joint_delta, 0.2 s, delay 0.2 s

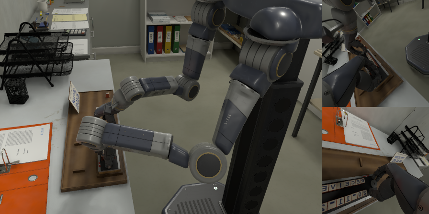R joints -27 20 -7 86 -33 -92 67, 491 -78 798, 0 0 -100, 77 -63 0, 29, tips 15 25 124, 24 68 125, 6 68 125, -10 41 64, -22 39 59. L joints 29 43 -53 68 69 -89 -80, 486 101 805, 0 0 -100, 19 98 0, 8, tips 16 -39 121, 23 -61 124, 6 -62 123, -9 -40 63, -21 -39 57. Torso joints 576. Base. Camera 481 807 1461, -19 -82 -54, -98 20 4

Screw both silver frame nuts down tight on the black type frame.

R500500500501500499500501t500499500i500500500m500500500r500500501l500500500 L458544496431537453390520t499514503i501493502m500493502r499500503l500500503 B500500500
